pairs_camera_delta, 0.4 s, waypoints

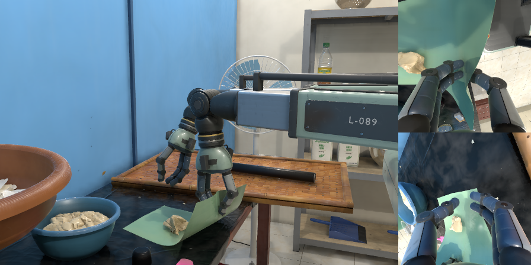R -93 131 1089, -39 92 -6, 65 33 68, 19, tips 0 -18 145, 12 18 147, -12 18 147. L 47 176 874, 12 99 10, 80 -4 -60, 0, tips 0 7 144, 12 -9 145, -12 -8 146. Camera 415, 0 -98 -18

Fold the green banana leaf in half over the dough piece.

R: position x=-5 y=+27 z=-8 rotation rx=+0.0 ry=+0.8 rz=+0.1 grip=+1 thumb thumb_x=+0 thumb_y=+0 thumb_z=+0 index index_x=+0 index_y=-1 index_z=-1 middle middle_x=+0 middle_y=-1 middle_z=-1 | L: position x=+9 y=+1 z=-8 grip=+1 thumb thumb_x=+0 thumb_y=+0 thumb_z=+0 index index_x=+0 index_y=+1 index_z=+0 middle middle_x=+0 middle_y=+1 middle_z=+0
